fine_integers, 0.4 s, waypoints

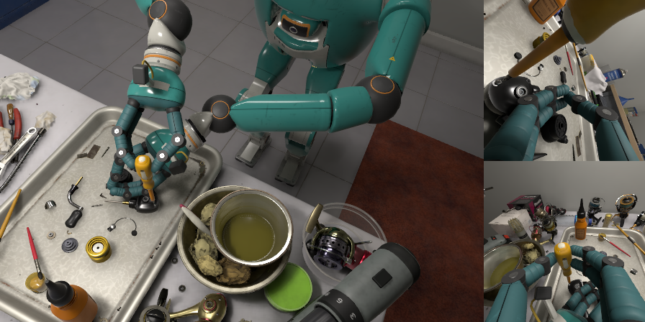R 785 -22 900, 81 32 -49, 32 -94 -7, 17, tips 0 -18 145, 12 15 146, -12 16 146. L 796 -95 782, 81 -46 -35, 1 -60 80, 0, tips 0 7 145, 12 -1 145, -12 -2 146. Camera 1026 223 1375, -55 -20 -81, -46 88 9
78503,-2223,90004,-25021,-3581,-14474,1661,0,-1810,14515,1152,1523,14573,-1152,1599,14600,79561,-9452,78226,20170,5288,10328,0,0,732,14463,1151,-74,14500,-1152,-202,14607

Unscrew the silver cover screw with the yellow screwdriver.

78519,-2119,90015,-26413,210,-15507,167,0,-179,13891,1152,102,13967,-1151,512,14202,79651,-9439,77746,20073,5348,10305,0,0,630,14387,1151,-276,14535,-1152,-162,14591
